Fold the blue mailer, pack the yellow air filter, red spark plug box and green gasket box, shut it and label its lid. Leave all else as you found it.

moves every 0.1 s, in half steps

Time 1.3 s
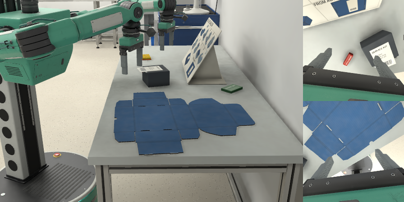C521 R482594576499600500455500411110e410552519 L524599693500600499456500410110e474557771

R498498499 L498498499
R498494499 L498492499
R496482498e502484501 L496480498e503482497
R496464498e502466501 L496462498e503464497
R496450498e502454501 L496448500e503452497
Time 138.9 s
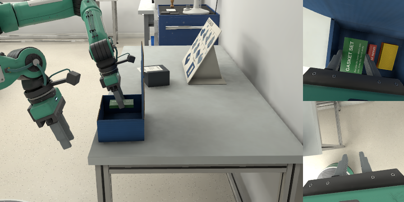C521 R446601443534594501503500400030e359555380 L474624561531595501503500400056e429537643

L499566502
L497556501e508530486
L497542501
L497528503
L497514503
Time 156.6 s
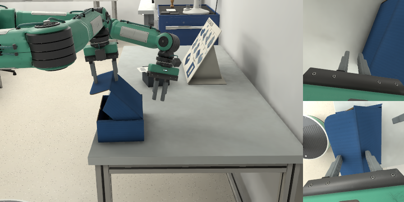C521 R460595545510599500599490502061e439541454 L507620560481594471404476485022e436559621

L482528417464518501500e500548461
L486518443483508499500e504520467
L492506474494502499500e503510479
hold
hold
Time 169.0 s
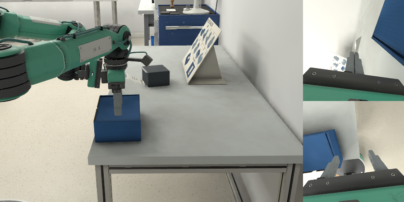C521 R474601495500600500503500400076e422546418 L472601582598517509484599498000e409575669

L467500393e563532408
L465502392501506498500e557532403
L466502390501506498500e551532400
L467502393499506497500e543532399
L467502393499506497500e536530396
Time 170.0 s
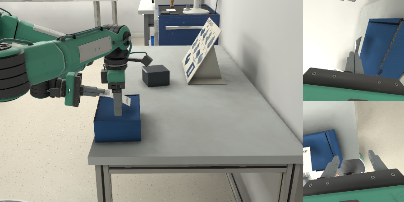C521 R474601495500600500503500400076e422546418 L460603539599514502486599500000e428587627

hold
hold
L497498501
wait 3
R502502529500502500460 L501506503
R507504562 L505516502
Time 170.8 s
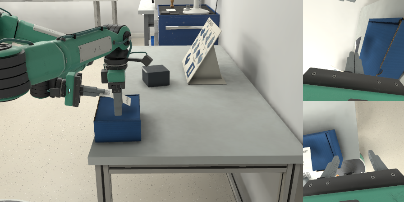C521 R474601497500600500502500400076e423546420 L460603539599514502486599500000e428587628

R511508597e549500577 L509522504
R514508616e555498597 L507520503
R514510625e552502604 L504518502
R514512625 L500518500
R513520618 L497518501
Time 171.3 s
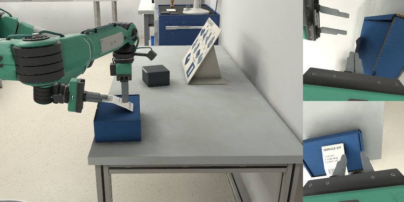C521 R478605526499600500502500400036e436547444 L462609540599514502486599500000e427590628

R512528606 L497514501
R505538566 L496514500
R502544525 L496514500e497502497
R500542500 L496508498
R497536497
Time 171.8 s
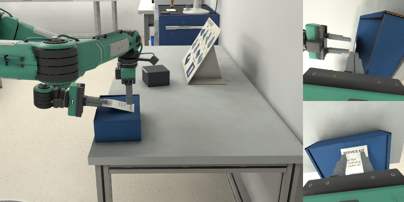C521 R480614540500600500502500400036e440553458 L461613540599514502486599500000e426591628

R498530499
R498526499
R498516499
hold
hold
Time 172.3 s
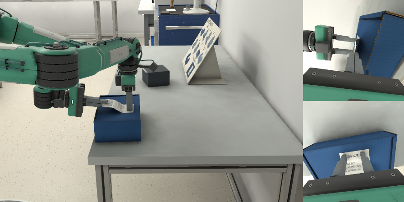C521 R480619540500600500502500400036e440555458 L461613540599514502486599500000e426591628

L497498501500500500527
hold
hold
L500500500
hold
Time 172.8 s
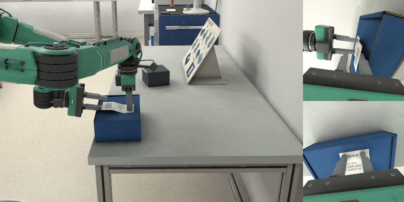C521 R480619540500600500502500400036e440555458 L461613540599515502485599500027e426591628

hold
hold
L480496500
L463494499
L455492497
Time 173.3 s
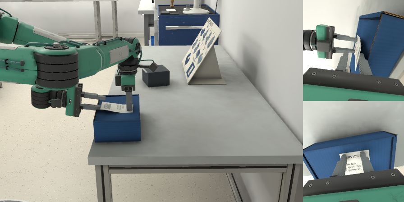C521 R480619540500600500502500400036e440555458 L458612540599515502485599500027e426592627

R498502499e502496505 L460492502
R498490499 L476490515e499498508
R494476499 L487488534e496486529
R472472498 L490480557e489478554
R450484499 L485478572e484476574
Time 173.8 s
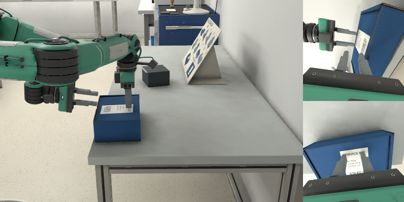C521 R478616540500600500502500400036e440552456 L452610546599515501485599500027e425591632

R450502499 L486476575e480474574
R461516500 L489478568e478476569
R478524499 L492484551e482478554
R492524499 L494488532
R499516497 L496494514
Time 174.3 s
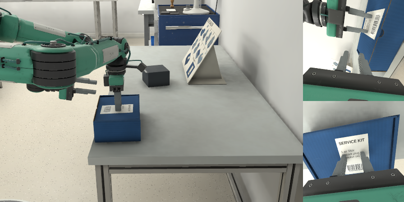C521 R470619540500600500502500400036e439554454 L450605561599515501485599500027e421585648

R499506497 L498498504501498498500
R499492497
R495478498
R475474497
R454482499
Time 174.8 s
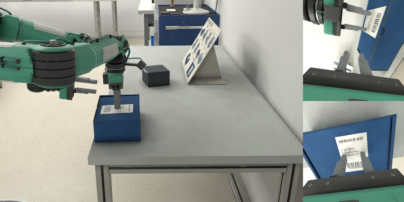C521 R470617540500600500502500400036e439553453 L450605562599514502486599500027e421585648

R452500498
R461514498
R478524499
R491524500
R497514501
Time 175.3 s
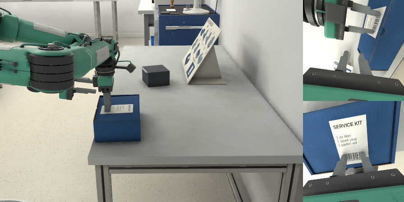C521 R461620540500600500502500400036e438555451 L449605562599514502486599500027e421585648

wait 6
L500498500
hold
hold
hold
R498478499500500500514 L498496510500500500523
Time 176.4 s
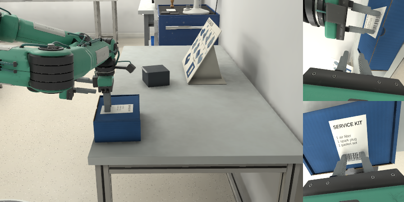C521 R461620540501600500502500400036e438555451 L450605562599514502486599500027e421585648

R497448497 L498490519
R494416484e495456482 L497484531
R488406464e489452466 L495480540
R483414431e476456437 L497478547
R476430402e461466410 L497478547
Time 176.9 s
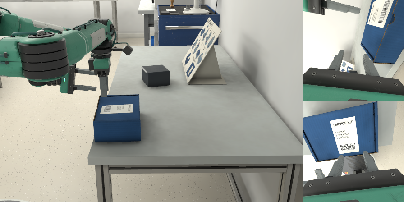C521 R459602533501600500502500400050e436545443 L449601571599514502486599500050e416581658

R476436388 L498478543
R475440390 L498482534
R478454411 L497488525
R486468439 L499492517
R492484470
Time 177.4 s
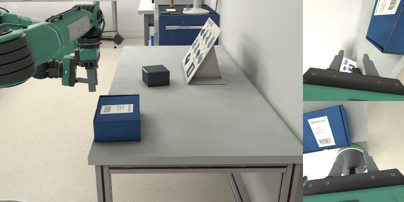C521 R454588508501600500502500400050e424540421 L449598579599514502486599500050e410576668

L498498504
R498498499
hold
hold
hold
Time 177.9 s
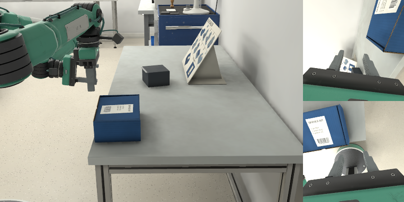C521 R453588507500600500502500400050e423540420 L449597579599514502486599500050e410576668

hold
hold
hold
hold
hold
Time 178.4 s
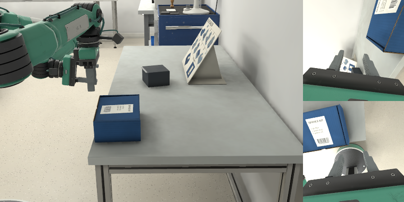C521 R454588507500600500502500400050e423540420 L449597579599514502486599500050e410576668

done
